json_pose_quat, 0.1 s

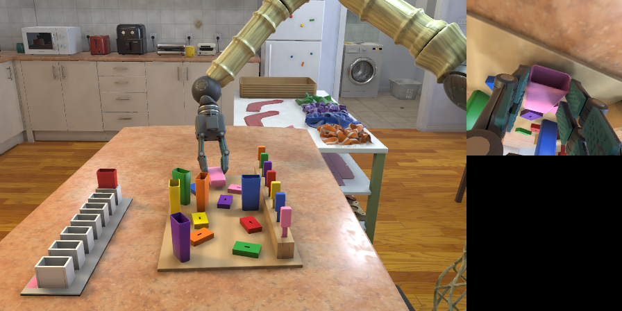R 676 -489 46, 9 59 -80, -99 16 0, 43. Base. Camera 1000 503 454, -34 -88 -34, -94 35 1
{"arm": {"position": [0.676, -0.489, 0.046], "rotation": [0.238, -0.617, 0.722, 0.203], "gripper": 0.043}, "base": [0.000, 0.000, 0.000]}

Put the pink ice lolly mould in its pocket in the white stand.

{"arm": {"position": [0.682, -0.492, 0.083], "rotation": [0.213, -0.621, 0.730, 0.189], "gripper": 0.040}}
